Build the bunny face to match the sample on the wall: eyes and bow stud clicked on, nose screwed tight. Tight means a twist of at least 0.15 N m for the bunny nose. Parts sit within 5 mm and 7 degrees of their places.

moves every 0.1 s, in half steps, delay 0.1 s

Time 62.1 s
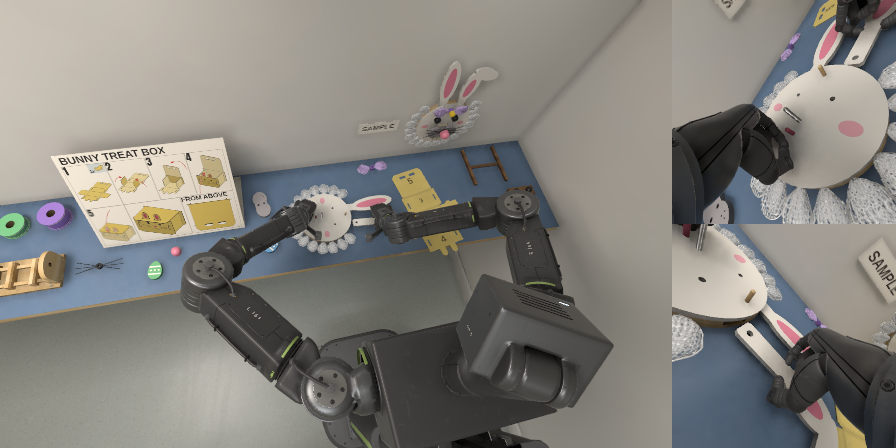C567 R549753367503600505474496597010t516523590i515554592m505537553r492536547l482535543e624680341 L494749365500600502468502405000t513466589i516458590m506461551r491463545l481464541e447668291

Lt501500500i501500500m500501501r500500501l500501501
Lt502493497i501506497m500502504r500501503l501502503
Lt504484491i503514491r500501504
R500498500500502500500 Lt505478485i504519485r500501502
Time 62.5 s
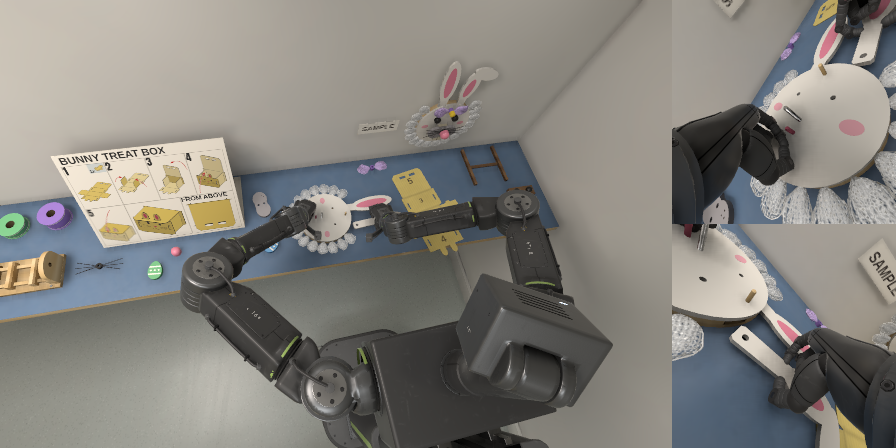C567 R549753367503600505474496596010t515524590i517554592m505537553r492536547l482535543e624680341 L494749365500600501468501405000t514466588i517458589m506462551r491464546l481465542e447668291

R502498499500506500500
R499498498500510500500 Lm500499499r500499499l500499499
R499498498503516501500
R499498498503518501500 Lt506478485i505520484
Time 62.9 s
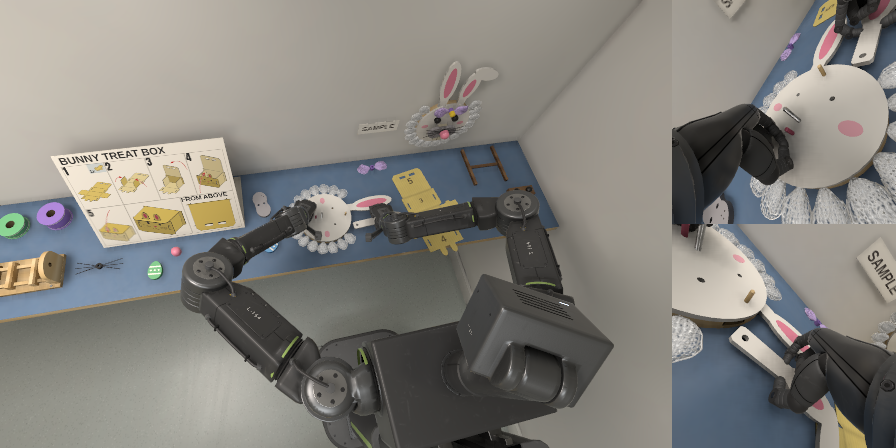C567 R549753367503600505477496597010t514524590i517554592m505537553r492536547l482535543e623681341 L494749365500600501468502405000t513465589i516458590m506462554r491464548l482465543e447668291

hold
hold
Lt506478484
Lt505480485i504518485m500500499r500500499l500500499
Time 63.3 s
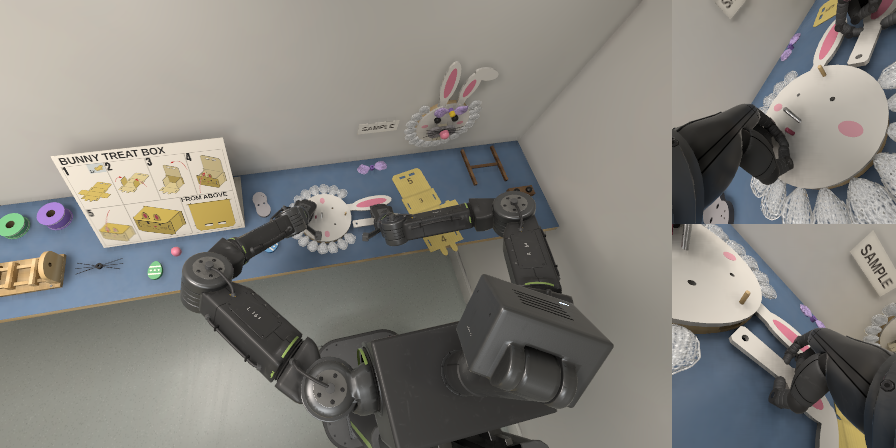C567 R549752366503600506484495599010t514524590i517554592m505537553r492536547l482535543e622681341 L494749365500600502468502405000t513465589i516458590m506462553r491464547l481465543e447668291

L500500500500500500500t504484489i503514489m500500498r500499498l500499498
Lt503489493i502510493
Lt502494496i501505496m500499498r500499498
Lt501499499i500500499m500499498l500499499
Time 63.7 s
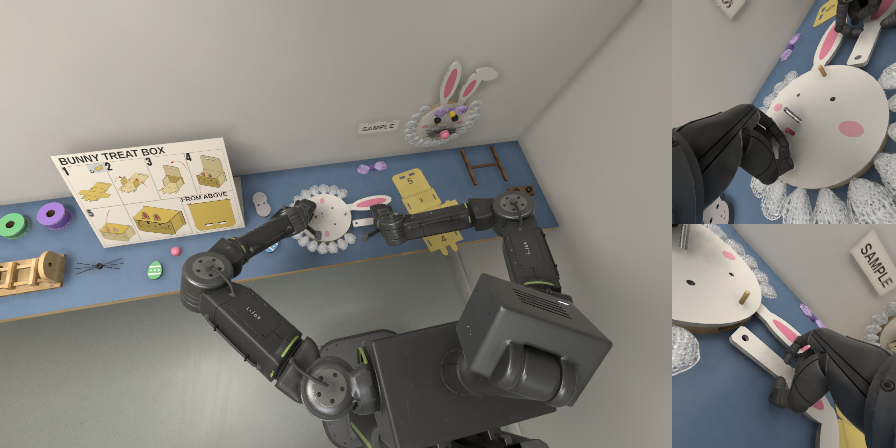C567 R549753367503600505484495599010t514524590i517554592m505537553r492536547l482535543e622681341 L494749365501600501468502405000t513466589i517458590m506462551r492463546l481464541e447668291

Lt501500500i500499500m500500501r500500501l501501501
Lt501500500m500501504r500501503l501502503
R502498499500502500500t502510496 L502502499t502495498i501504498m500502505r500502504l501502504
R502500499500504500500 L503506498t503486492i503512492m500501504
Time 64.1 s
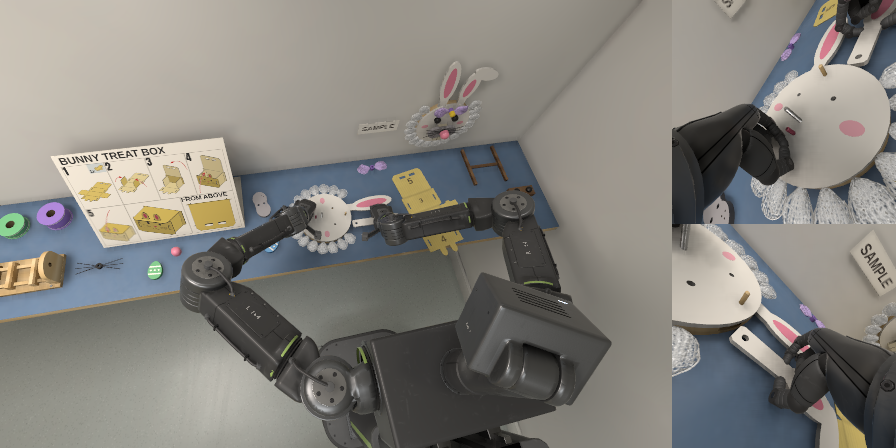C567 R549752367503600505484495599010t514524590i517554592m505537553r492536547l482535543e622681341 L494749365500600502468502405000t513466589i517457590m506462553r492464547l482465543e447668291

R502500499500506500500 L503510498t505479484i505518484
R501500497500506500500e490492504 L502512496t505479484i504519484m500500499r500499499l500500499
hold
Lt506479484r500499498
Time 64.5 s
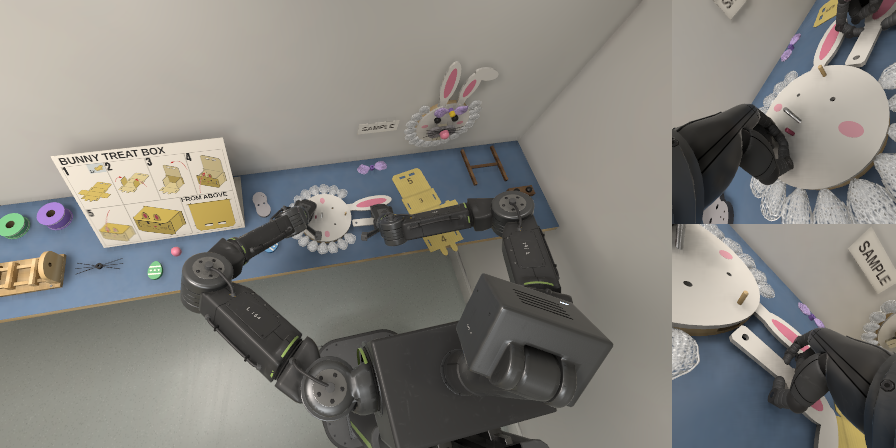C567 R549752366503600505487495599010t515523590i517554592m505537553r492536547l482535543e621681341 L494749365501600502468502405000t513465589i516458590m506463555r492464549l482465544e447668291

Lm500499499l500499499
Lt506478484i505520484m500499499
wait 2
R500500500e492494503
R497500499e489488505
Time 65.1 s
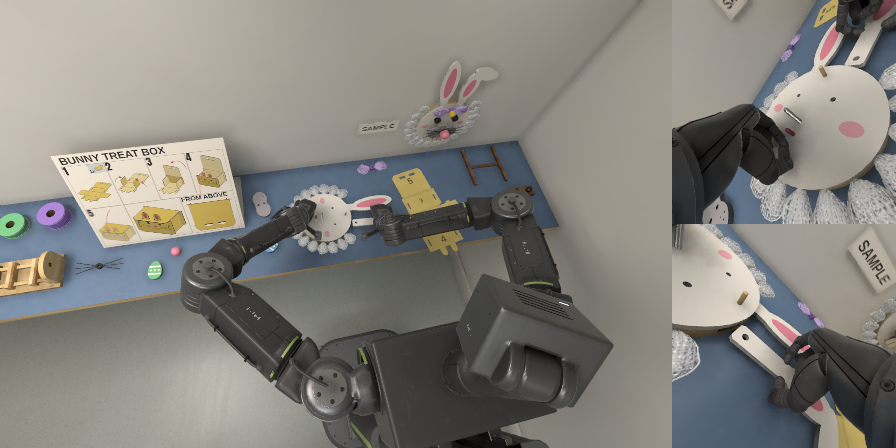C567 R549752366503600505487495599010t515523590i517554592m505537553r492536547l482535543e621680342 L494749365501600502468502405000t513465589i516458590m506462553r492464547l481465543e447668291

R494500499e487484506
Re487482506
hold
R497500499
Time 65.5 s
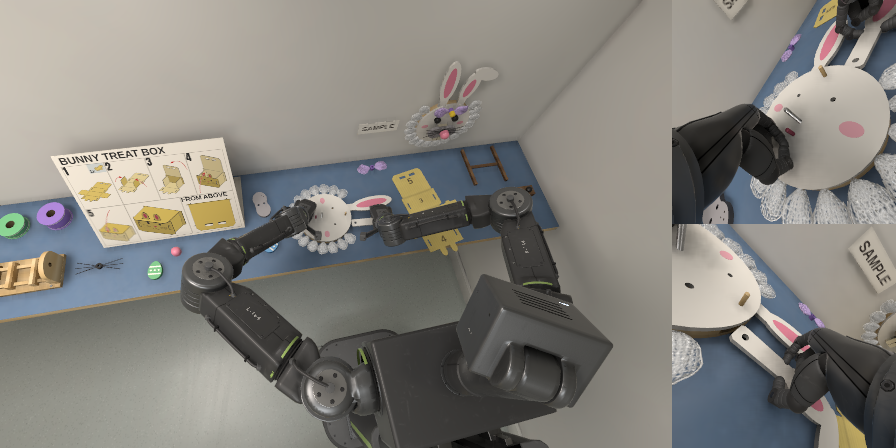C567 R548753366503600505487495599010t515523590i517554592m505537553r492536547l482535543e619678342 L494749365501600502468502405000t513465589i516458590m506462553r492464547l481465543e447668291

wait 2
R498500501
R497500499
R497502499t502511496i500486492
hold
